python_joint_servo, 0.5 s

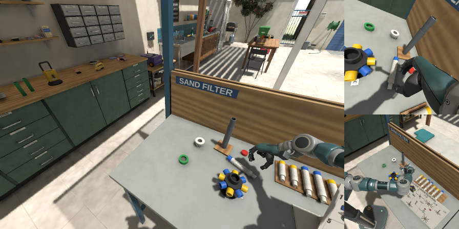R joints 72 88 -96 87 118 -39 -34, 451 -472 104, -11 11 -99, 95 31 -8, 38, tips 15 21 124, 24 73 126, 6 73 125, -10 41 66, -21 39 60. Torso joints 808. Base. Camera 137 -19 683, 79 -11 -61, -14 -99 0
arm.servo_j([1.251, 1.544, -1.681, 1.512, 2.060, -0.684, -0.595])
arm.gripper.move(0.038)
arm.move_thumb(0.015, 0.021, 0.124)
arm.move_index(0.024, 0.073, 0.126)
arm.move_middle(0.006, 0.073, 0.125)
arm.move_ring(-0.010, 0.041, 0.066)
arm.move_little(-0.021, 0.039, 0.060)
torso.move(0.808)
base.move(0.000, 0.000, 0.000)

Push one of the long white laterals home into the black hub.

arm.servo_j([1.346, 1.297, -1.754, 1.140, 2.340, -1.220, -1.633])
arm.move_index(0.024, 0.072, 0.126)
torso.move(0.809)
